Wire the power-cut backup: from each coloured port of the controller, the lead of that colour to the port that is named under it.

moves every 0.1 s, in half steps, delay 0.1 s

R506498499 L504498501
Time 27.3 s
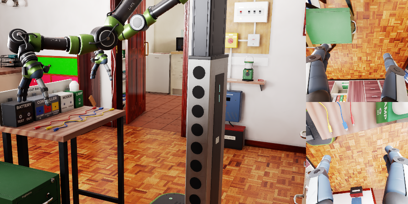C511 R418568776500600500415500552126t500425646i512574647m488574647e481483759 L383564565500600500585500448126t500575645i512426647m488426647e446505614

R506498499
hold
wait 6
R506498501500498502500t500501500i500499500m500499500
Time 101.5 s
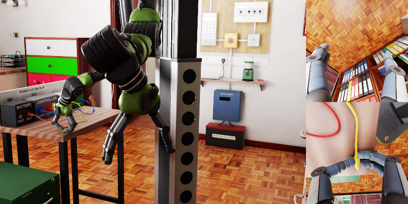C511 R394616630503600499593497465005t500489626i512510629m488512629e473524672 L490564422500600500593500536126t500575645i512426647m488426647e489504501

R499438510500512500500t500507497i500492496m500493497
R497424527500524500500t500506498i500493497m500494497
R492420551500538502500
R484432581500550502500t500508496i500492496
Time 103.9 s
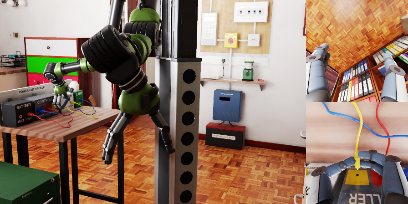C511 R372605708501600503466504406006t500488628i512510630m488511630e444524667 L490564422500600500593500536126t500575645i512426647m488426647e489504501

hold
R491500507500506500500
R481500510500510498500
R477498513
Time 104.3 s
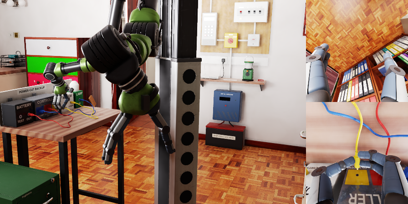C511 R371605709502600504464504407006t500488628i512510630m488511630e442523667 L490564423500600500593500536126t500575645i512426647m488426647e489504501

R479500513
R481498512
R485498510
R483498510
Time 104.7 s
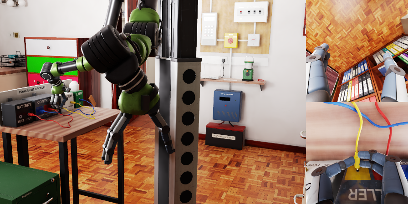C511 R367605711503600503462504408006t500488628i512510630m488511630e437522669 L490564423500600500593500536126t500575645i512426647m488426647e489504501

R481496510t500509495i500492495
R473496513t500510494i500490494m500492496
R468494518t500511493i500489494m500491496
R468494518t500512492i500489493m500491495
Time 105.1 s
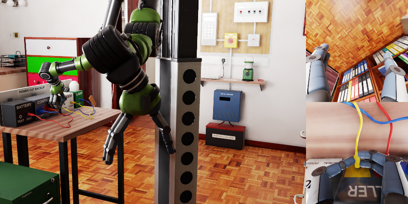C511 R366605711503600503462504408006t500488628i512510630m488511630e434521670 L490564422500600500593500536126t500575645i512426647m488426647e489504501

R470494518i500489494
R481498512
R495500505
R500500502
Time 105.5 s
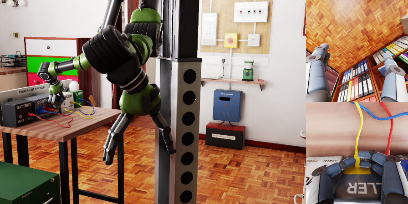C511 R365605712502600503462504407005t500489627i512511630m488511630e434521670 L490564422500600500593500536126t500575645i512426647m488426647e489504501

R504502501
hold
hold
R502500502
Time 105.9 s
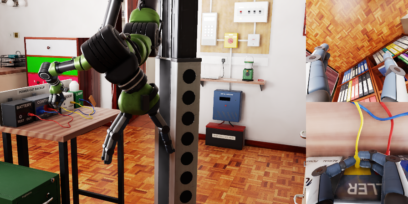C511 R365605712502600504462504408005t500489627i512510630m488512630e435522670 L490564423500600500593500536126t500575645i512426647m488426647e489504501

hold
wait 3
Rt500506497i500494498m500495498
Rt500500499i500499500m500499500
Rt500498500i500501500m500501500
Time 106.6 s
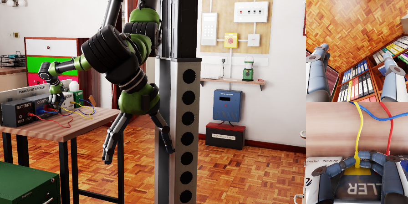C511 R365605712502600503462504408008t500487627i512511631m488512630e435522670 L490564422500600500593500536126t500575645i512426647m488426647e489504501

R502502502t500497500i500503500m500503500
Rt500497500i500504500m500504500
Rt500494501i500508500m500506500
Rt500493501
Rt500496502
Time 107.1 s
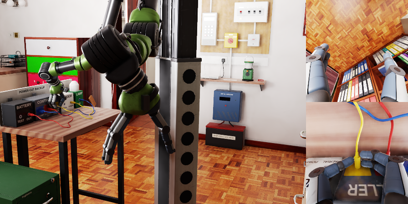C511 R365605712503600503462504408019t500482628i512518631m488518630e435522670 L490564423500600500593500536126t500575645i512426647m488426647e489504501

Rt500498501i500502500
hold
R502494500
R504486500
R510474497
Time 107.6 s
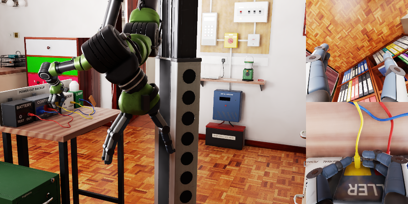C511 R365604711502600503462504408022t500480629i512519631m488519630e436522669 L490564423500600500593500536126t500575645i512426647m488426647e489504501

R515460494
R529438488500502504500
R542416483501502512500
R559396472501502522500
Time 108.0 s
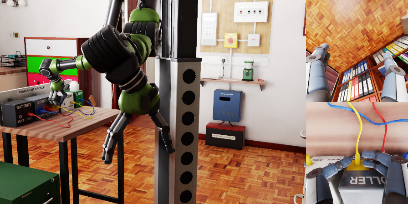C511 R368597710501600504461504408022t500480629i512519631m488519630e443524667 L490564423500600500593500536126t500575645i512426647m488426647e489504501

R574384465502502532500
R580382462505504538500
R572390467504504536500
R557410475503502528500
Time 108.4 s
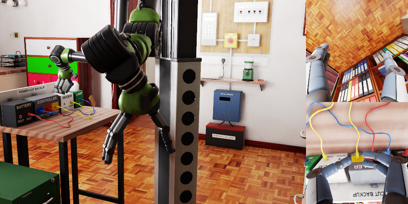C511 R379578704483598506460498409022t500480629i512519631m488519630e467525660 L490564423500600500593500536126t500575645i512426647m488426647e489504501

R538434483
R521460491501500508500
hold
hold
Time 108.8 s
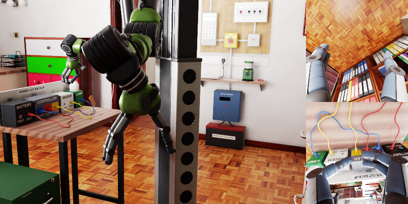C511 R385567701473596507459496409022t500480629i512519631m488519630e475524657 L490564422500600500593500536126t500575645i512426647m488426647e489504501

R502498502
hold
hold
Rt500495501i500504500m500505501
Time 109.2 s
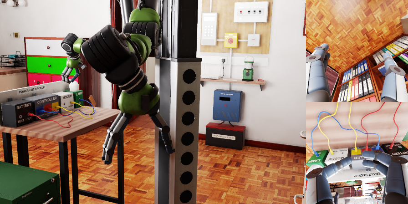C511 R385566701473596507459496409022t500480629i512519631m488519630e475524657 L490564423500600500593500536126t500575645i512426647m488426647e489504501

Rt500487501i500513500m500513501
Rt500479511i500520511m500521511
Rt500474516i500521515m500521515
Rt500474514i500528514m500528514
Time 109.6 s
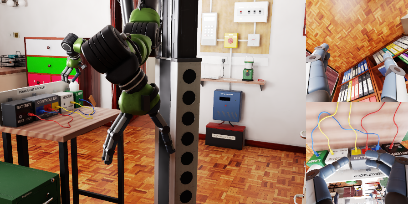C511 R385566701473596507459496409051t500465635i512533636m488533637e475524657 L490564422500600500593500536126t500575645i512426647m488426647e489504501

Rt500478507i500519506m500519506
Rt500486502i500516502m500516502
hold
hold
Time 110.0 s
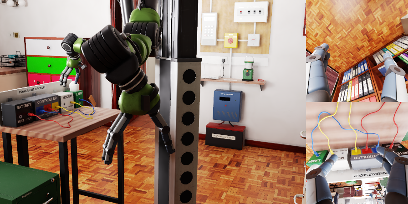C511 R385566701473596507459496409100t500440646i512557647m488558647e475524657 L490564422500600500593500536126t500575645i512426647m488426647e489504501

hold
hold
hold
hold
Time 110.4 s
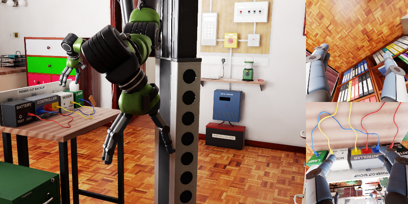C511 R385566701473596507459496409105t500439646i512560647m488560647e475524657 L490564422500600500593500536126t500575645i512426647m488426647e489504501

hold
hold
hold
hold
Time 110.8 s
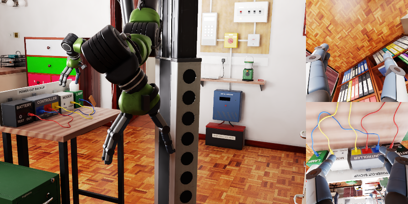C511 R385566701473596507459496409105t500439646i512560647m488560647e475524657 L490564422500600500593500536126t500575645i512426647m488426647e489504501

done
